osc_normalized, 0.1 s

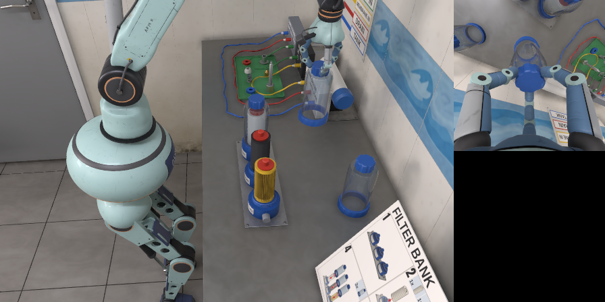R 532 23 351, 0 9 -100, 0 100 9, 43, tips 0 -29 146, 25 15 146, -27 16 146. Base. Camera 248 -941 931, 1 74 -68, 100 -4 -3

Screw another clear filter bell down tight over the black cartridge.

[-0.110, -0.059, 0.063, -0.002, -0.001, 0.175, 0.60, 0.000, 0.000, 0.000, 0.000, 0.000, 0.000, 0.000, 0.000, 0.000, 0.000, 0.000, 0.000]
